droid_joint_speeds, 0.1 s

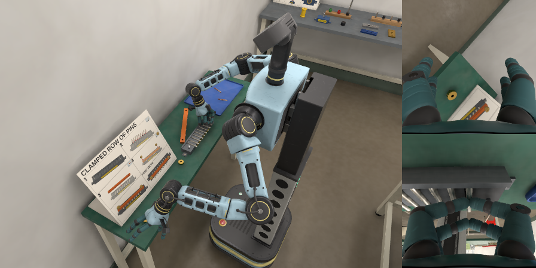R joints 65 24 -91 81 91 -92 143, 374 -90 31, -46 -5 -89, 8 -100 1, 0, tips 19 -7 110, 19 8 110, -19 6 109, -19 -6 109. L joints -53 29 48 124 26 -72 -136, 240 600 83, 23 50 -84, 50 68 54, 112, tips 19 66 131, 19 -66 131, -19 -66 131, -19 66 131. Torso joints 697. Base. Camera -191 911 1134, 37 -59 -72, -85 -53 1

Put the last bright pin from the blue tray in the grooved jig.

[0.00, -0.01, 0.00, -0.02, 0.00, 0.00, -0.01, 1.00, 0.000, 0.000, 0.000, 0.000, 0.000, -0.010, 0.000, -0.001, -0.012, 0.000, 0.001, -0.011, 0.01, 0.01, -0.01, -0.01, 0.00, -0.01, 0.00, 0.00, 0.000, 0.000, 0.000, 0.000, 0.000, 0.000, 0.000, 0.000, 0.000, 0.000, 0.000, 0.000, 0.000, 0.000, 0.000, 0.00]
